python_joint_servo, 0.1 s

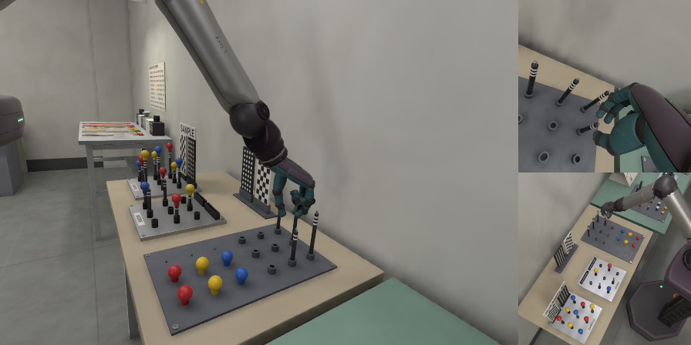R joints 8 59 -2 86 -39 -2 40, 671 -81 964, 0 0 -100, 99 -15 0, 18, tips 15 31 124, 24 64 125, 6 64 125, -10 40 66, -22 39 60. Torso joints 864. Base. Camera 369 -553 1208, 40 87 -27, 91 -40 8
arm.servo_j([0.138, 1.031, -0.029, 1.499, -0.687, -0.040, 0.699])
arm.gripper.move(0.018)
arm.move_thumb(0.015, 0.031, 0.124)
arm.move_index(0.024, 0.064, 0.125)
arm.move_middle(0.006, 0.064, 0.125)
arm.move_ring(-0.010, 0.040, 0.066)
arm.move_little(-0.022, 0.039, 0.060)
torso.move(0.864)
base.move(0.000, 0.000, 0.000)

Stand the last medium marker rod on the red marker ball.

arm.servo_j([0.126, 1.082, -0.065, 1.438, -0.658, -0.039, 0.717])
arm.gripper.move(0.019)
arm.move_thumb(0.015, 0.030, 0.124)
arm.move_middle(0.006, 0.065, 0.125)
arm.move_little(-0.021, 0.039, 0.060)
